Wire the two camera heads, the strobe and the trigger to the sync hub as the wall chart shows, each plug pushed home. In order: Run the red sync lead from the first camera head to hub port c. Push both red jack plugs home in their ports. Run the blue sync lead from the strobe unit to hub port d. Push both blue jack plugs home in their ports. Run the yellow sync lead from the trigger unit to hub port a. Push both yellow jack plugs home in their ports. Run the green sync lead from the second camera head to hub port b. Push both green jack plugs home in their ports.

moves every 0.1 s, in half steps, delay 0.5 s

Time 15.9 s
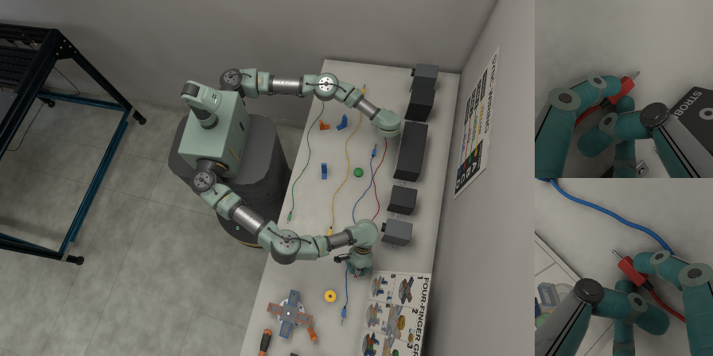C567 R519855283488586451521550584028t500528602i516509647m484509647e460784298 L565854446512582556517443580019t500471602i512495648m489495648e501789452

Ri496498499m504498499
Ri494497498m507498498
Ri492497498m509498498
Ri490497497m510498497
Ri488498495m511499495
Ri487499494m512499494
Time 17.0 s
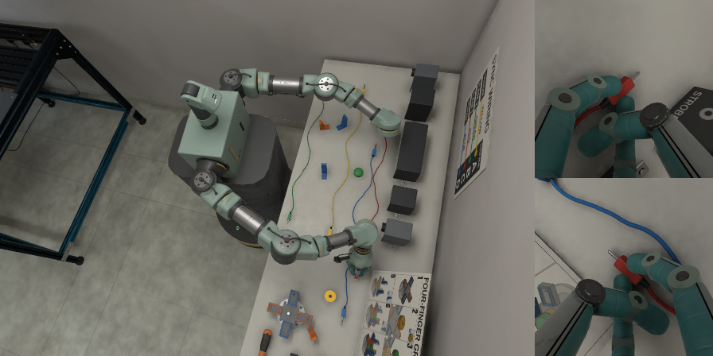C567 R519855283488586451521550584020t500528603i512505648m489505648e460784298 L565854446512582556517443580020t500471602i512495648m489495648e501789452

R495440503 L493440504
R493414504 L493414504
R487394505 L491394504
R485380506 L489380505
R483380506 L489380505
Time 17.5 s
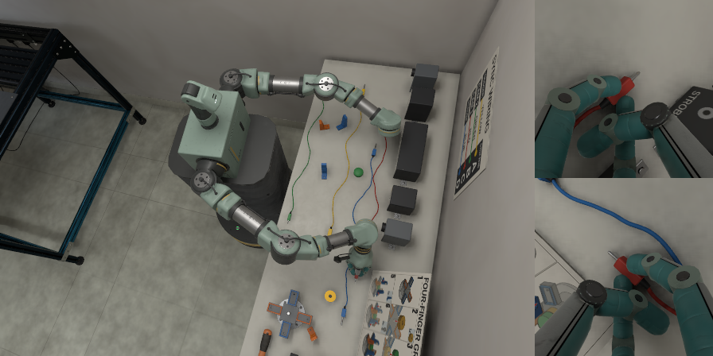C567 R519853283488586451521550584020t500528603i511505648m488505647e459783298 L566853446512582556517443580020t500471602i511495648m489495648e501788452

R485400506 L491400504
R489426505 L493428504
R493458504 L495460503
R497480503
hold
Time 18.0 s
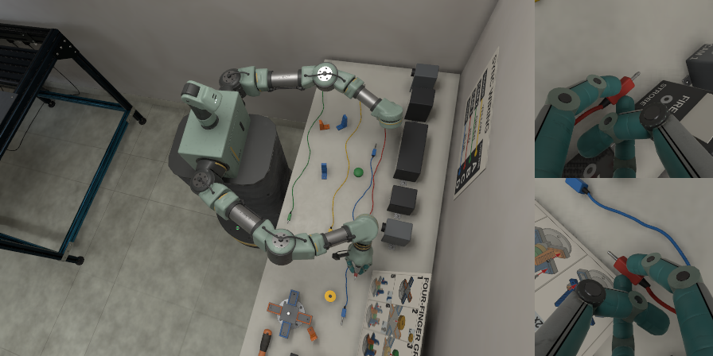C567 R518836283488586451521550584020t500528602i511505648m488506647e457771296 L565836446512582556517443580020t500471602i511495648m489495648e501776456

hold
hold
hold
hold
hold
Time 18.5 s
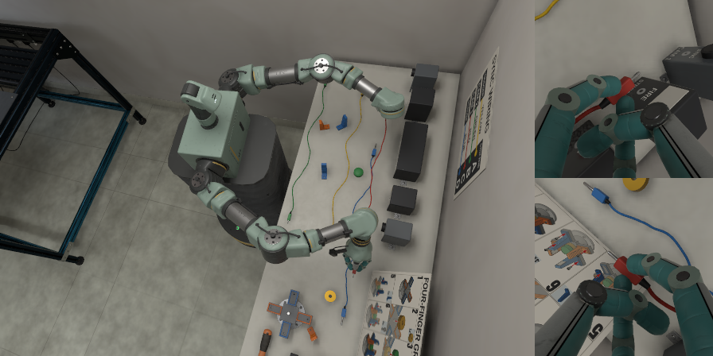C567 R516822284488586451521550584020t500528603i511505648m488506647e455762296 L564822447512582556517443580020t500471602i511495648m489495648e500767456

hold
hold
hold
hold
hold
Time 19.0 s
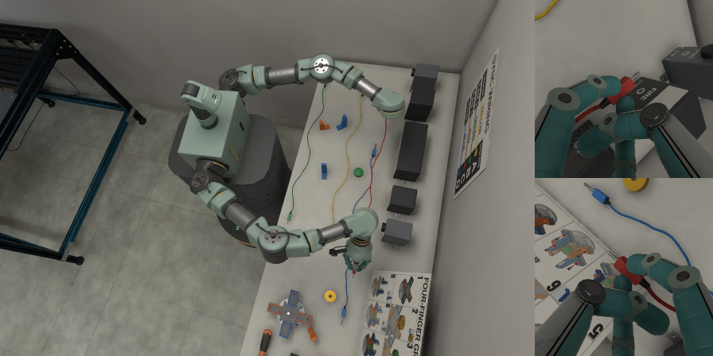C567 R516822284488586451521550584020t500528602i511505648m488506647e455762296 L564822446512582556517443580020t500471602i511495648m489495648e500766456

hold
R501490514500496500500 L497490505500506500500
R507482527500488500500 L498482509500512500500
R515468552500478500500 L502468516500524500500
R521456575500468500500 L504458524498534500500
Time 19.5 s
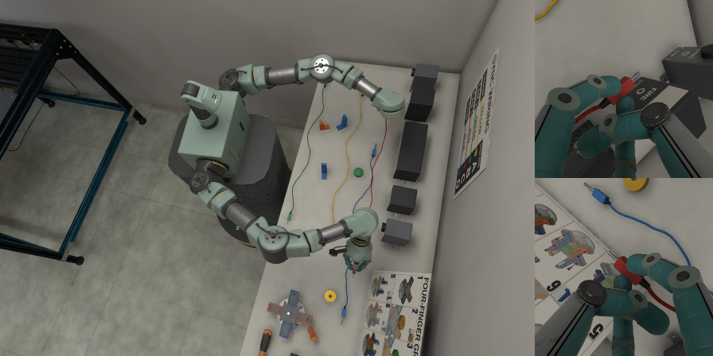C567 R516822284488586451521550584020t500528603i511505648m488506647e455762296 L564822447512582556517443580020t500471602i511495648m489495648e500767456

R530444598500458500500 L507446529498544500500
R536436613500450500500 L508438533498552500500
R538432622500446500500 L511432534498556500500
R539430626502444500500 L512430534498558500500
R539430626502444500500 L513430534498560500500
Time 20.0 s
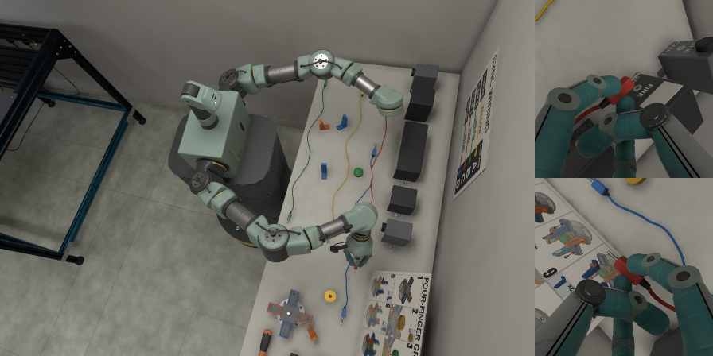C567 R518819289491586450515550585020t500528602i511505648m488506647e455761297 L565819448517582555524443578020t500471602i511495648m489495648e500764459

R539430624500444500500 L513432534500560500500
R538434622500444500500 L511434534500560500500
R538438622500444500500 L510436533500558500500
R536442623502444500500 L508442533498558500500
R536448623502444500500 L508446533498558500500
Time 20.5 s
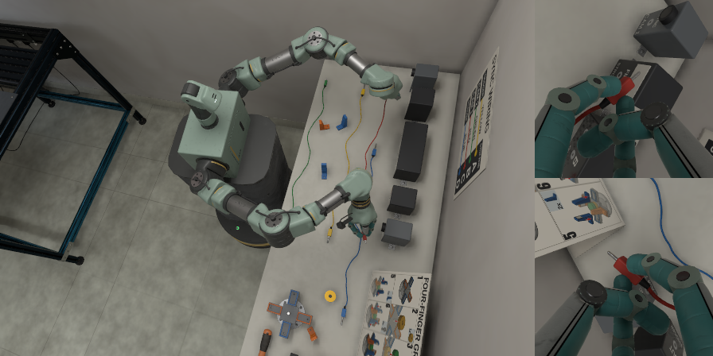C567 R527806313510587451483550585020t500528603i511505648m488506647e459752306 L568806454536583544552444564020t500471602i511495648m489495648e496755476

R535452623502444500500 L507452535498560500500
R535454623500446498500 L507452535500560500500
R533454624500444498500 L506454533500560500500
R533456624501444498500 L506456533500558500500
R533462617502446500500 L506460532500556500500
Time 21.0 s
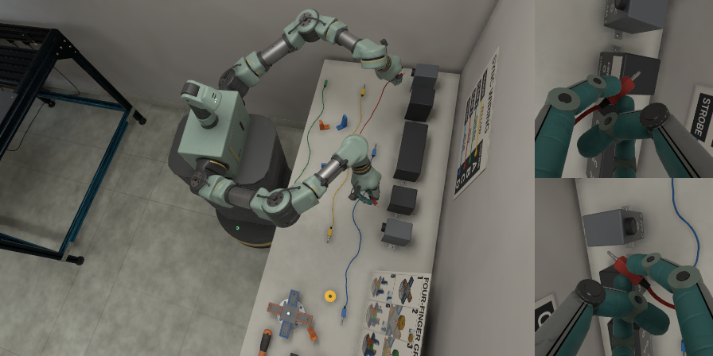C567 R536793340528587459450550571020t500528602i511505648m488506647e463744319 L571793461550583524575444536020t500471602i511495648m489495648e490751493

R531472610502450500500 L507470529500554500500
R527498592500458500500 L506496523500546500500
R522528571500466500500 L507528519500536500500
R515568544500478498500 L505568511500524500500
R510598522501488498500 L505598505
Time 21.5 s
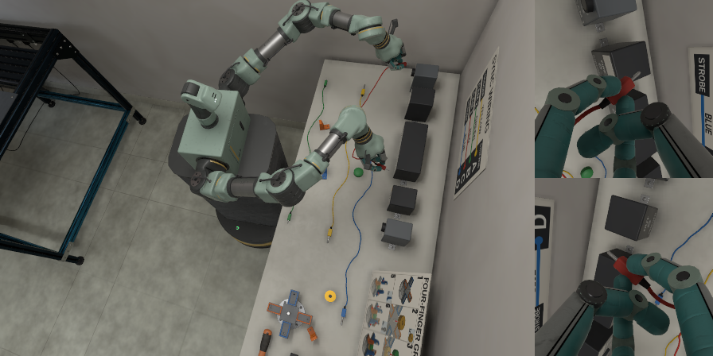C567 R545784367543587474426550545020t500528603i511505648m488505647e467741333 L573784468555584500584445501020t500471602i511495648m489495648e484751505

R506618509502494500500 L504620501500506500500
R505624503502498500500e529586485 L502628500
R503622503 L503630503
R503618505 L501628506
R503612505 L504626507
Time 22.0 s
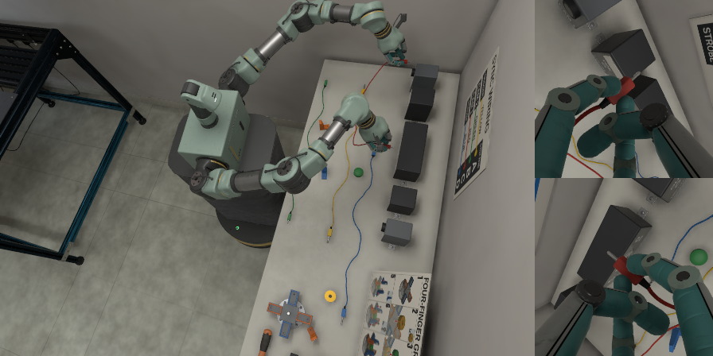C567 R550789384548587486417550524020t500528602i511505648m488505647e471745344 L575789472553584485581445478020t500471602i511495648m489495648e483756511

R503608505 L502624510
R502602510 L505616513
R504594517 L505604521
R507580527 L510582533
R512564538 L511562547
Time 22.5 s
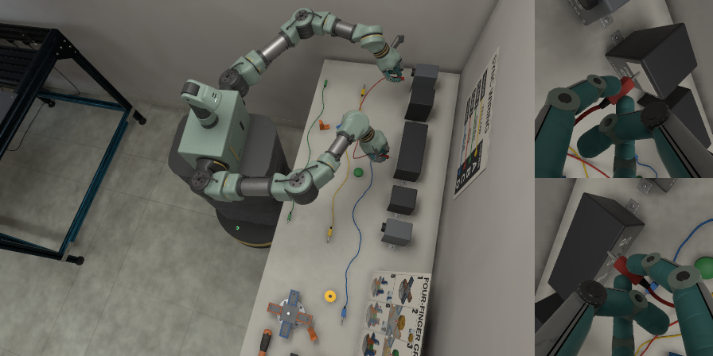C567 R552815386548587487416550523020t500528603i511505648m488506647e476761340 L577816473552584484580445477020t500471602i511495648m489495648e484770516

R514548550 L516536558
R514538556 L516520566
R512528557 L516508566
R511522551 L515504560
R507514537 L511500547
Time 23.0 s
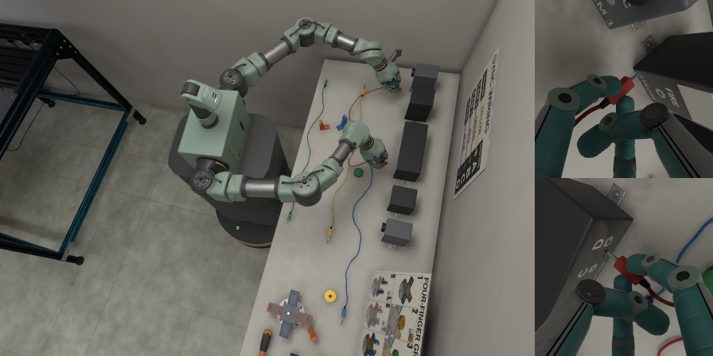C567 R554836389548587487416550523020t500528602i511505648m488506647e479775343 L579840477552584484580445477020t500471602i511495648m489495648e484783517

R504510526 L508498531
L502496516
R499498504
hold
hold
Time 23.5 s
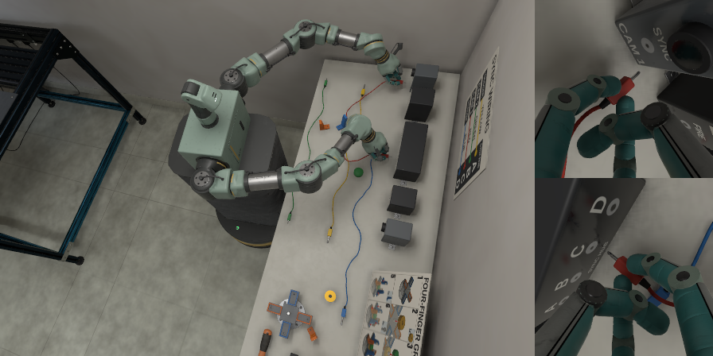C567 R557844401548587487416550523020t500528603i511505648m488506647e481782356 L583844491552584484580445477020t500471602i511495648m489495648e483787518

hold
hold
hold
hold
R495498495 L497496495
L498496492
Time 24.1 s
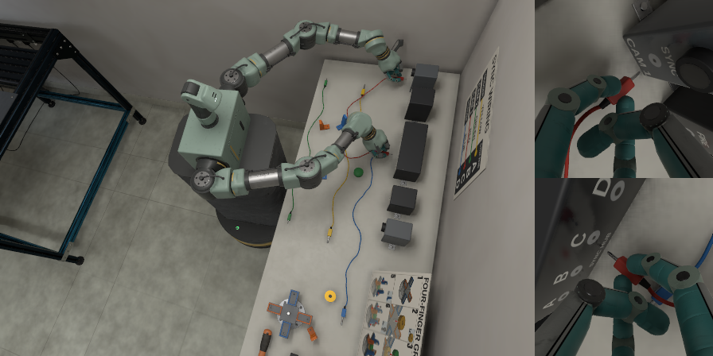C567 R558845404548587487416550523020t500528602i511505648m488506647e480783361 L584844494552584484580445477020t500471602i511495648m489495648e484787517

hold
hold
hold
L496494499
hold
R501496496 L500494498
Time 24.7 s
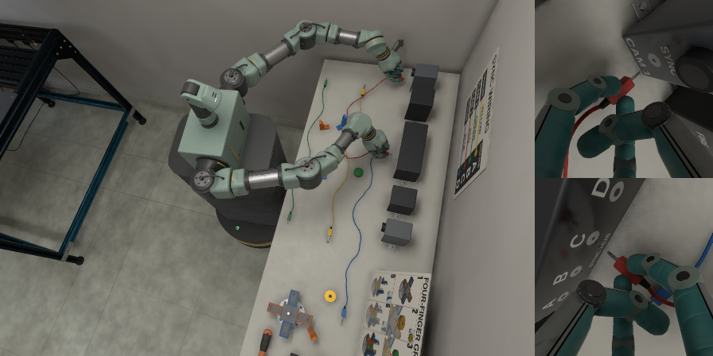C567 R558845403548587487416550523020t500528602i511505648m488506647e480783360 L584844494552584484580445477020t500471602i511495648m489495648e484787517

R513496493 L509496494501498498500
R520496491500500502500 L518498489501496496500
R521496493 L518498489
R515496492 L515496492
R509496496 L511494495
R507496494 L509494496
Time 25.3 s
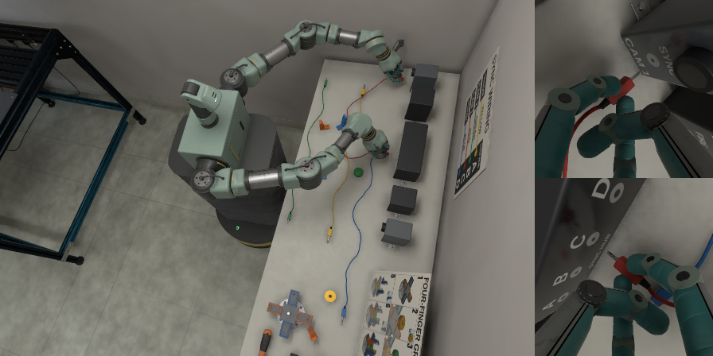C567 R558845403548587487416550523020t500528603i511505648m488506647e480783360 L584844494552584484580445477020t500471602i511495648m489495648e484787517

R507496494 L507496496
R509498494500500498500 L507496494500500498500
R507498494498500492500 L505496495498500492500
R505498495497500488500 L505496497497500488500
R505496495496500484500 L505496497496500484500
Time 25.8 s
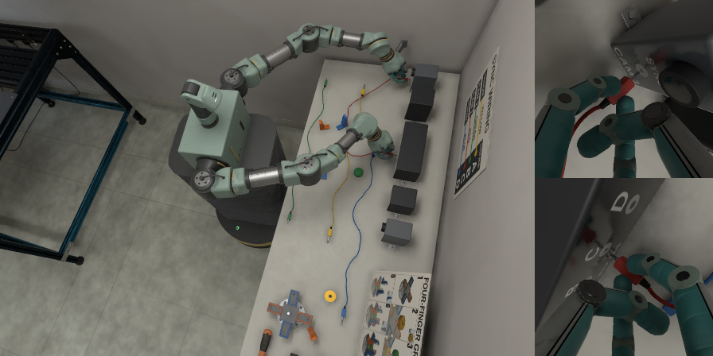C567 R563845402547587487416549523020t500528602i511505648m488506647e480784364 L589844492554583485580444478020t500471602i511495648m489495648e486788513

R507496494496500484500 L507498494497500486500
L505498495498500490500
Li498501498m501502498
Li497502497m502503497
Li496503496m504504495
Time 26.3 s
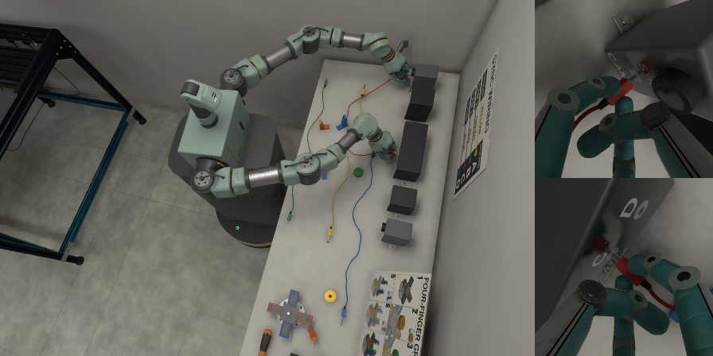C567 R565845401550585486418552522020t500528603i511507648m488507648e480785365 L590844492557580484578441478020t500471602i511494648m489493648e487789512

Li494503496m506504495
Lm505502497
Li503498499m499499498
Li508495499m492495499
Lt500501499i508494499m492494499
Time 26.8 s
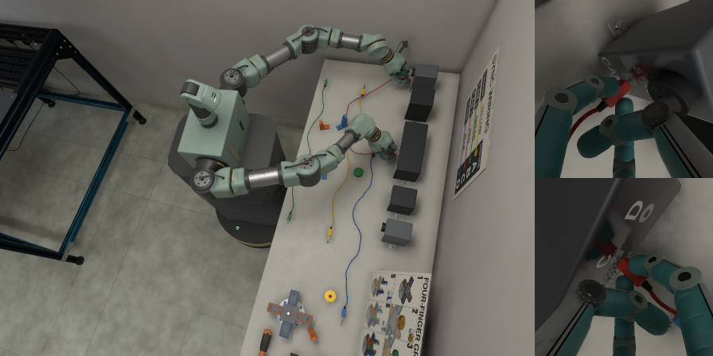C567 R565845401555582485421557522021t500528602i511507648m488508648e480786364 L592844492561577483574436479021t500471602i512494647m488494647e486790514

Li510494501m489493501
Lt500501500i504497502m496497502
Lt500500501i501499502m499499502
Lm502500502
hold
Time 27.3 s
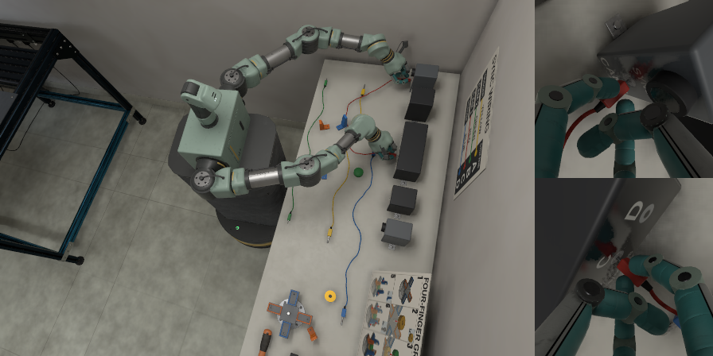C567 R566845401555582485421557522021t500528602i511508648m488508648e480785364 L592844491561577483574436479024t500471602i514493644m486493643e486790514

Li499501501
hold
hold
hold
Ri507504500m493504500
Ri509505500m491505500
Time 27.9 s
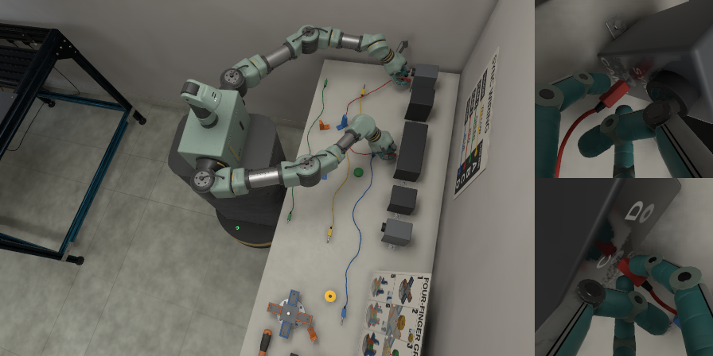C567 R566845401555582485421557522021t500528602i511508648m488508648e480785364 L592844491561577483574436479032t500472602i519489646m481489646e486790514

Ri509505499m491505499
Ri505503500 L495496497
Ri501500500m500499500
Ri498498500m502498500
hold
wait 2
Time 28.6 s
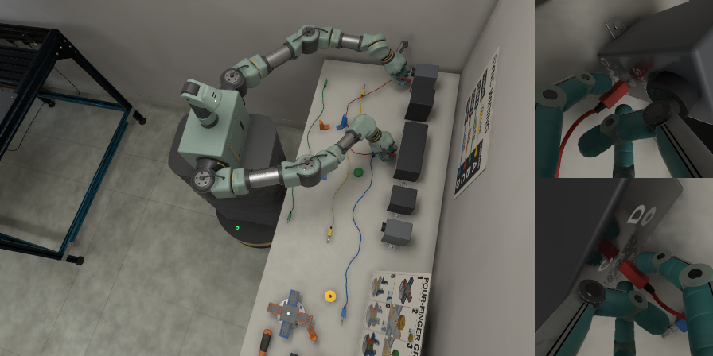C567 R566845401555582485421557522032t500528603i518512647m481512647e480785364 L592844491561577483574436479031t500472602i518490647m481489646e486790514

hold
R490498500500502502500 L491498498501500504500
R484502502501502504500 L486500501502500510500
R475504506502502508500 L478504503504502517500
R469506508503502512500 L472506505505502521500
